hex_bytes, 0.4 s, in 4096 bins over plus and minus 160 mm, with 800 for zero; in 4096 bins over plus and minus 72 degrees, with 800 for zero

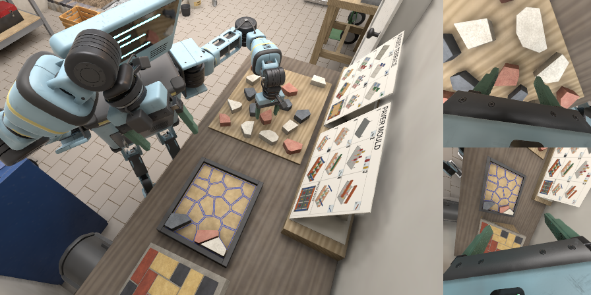R -121 430 321, 37 93 -1, 93 -36 11, 110. L 191 840 745, 0 100 -1, -97 0 -26, 75. Base. Camera 927, -1 83 56, 100 1 0

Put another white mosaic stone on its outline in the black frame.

80080080080080080000054A7AC7F68087F88A850A800800800
